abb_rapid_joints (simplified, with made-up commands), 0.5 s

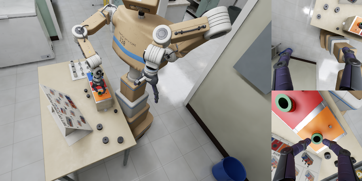R joints 82 -4 -113 82 -67 -5 59, 334 -52 180, 0 0 -100, -46 89 0, 28, tips 0 -23 146, 0 22 147. L joints -8 146 26 126 -54 46 -109, 287 333 517, 0 0 -100, 0 -100 0, 126, tips 0 75 146, 0 -74 147. Torso joints 665. Base. Camera 688 586 1093, -49 -39 -78, -71 70 10
T_ROB_R: MoveAbsJ [82.1,-3.8,-113.1,82.3,-66.5,-5.0,59.2], v10, fine, tool0;
T_ROB_R: g_MoveTo 28.3;
T_ROB_R: Set_thumb [0.0,-22.7,146.2];
T_ROB_R: Set_index [0.0,22.1,146.9];
T_ROB_L: MoveAbsJ [-8.5,146.4,26.0,126.3,-54.1,46.5,-109.4], v10, fine, tool0;
T_ROB_L: g_MoveTo 126.1;
T_ROB_L: Set_thumb [0.0,74.5,146.0];
T_ROB_L: Set_index [0.0,-74.1,146.5];
Set_torso [665.0];
Set_base [0.0,0.0,0.0];

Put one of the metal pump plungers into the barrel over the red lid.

T_ROB_R: MoveAbsJ [83.7,1.2,-112.1,89.5,-67.6,-6.4,60.8], v60, fine, tool0;
T_ROB_R: g_MoveTo 26.2;
T_ROB_R: Set_thumb [0.0,-22.4,145.7];
T_ROB_R: Set_index [0.0,20.5,146.4];
T_ROB_L: MoveAbsJ [-8.5,146.5,26.1,126.4,-54.0,46.5,-109.3], v10, fine, tool0;
Set_base [0.0,-0.2,0.0];
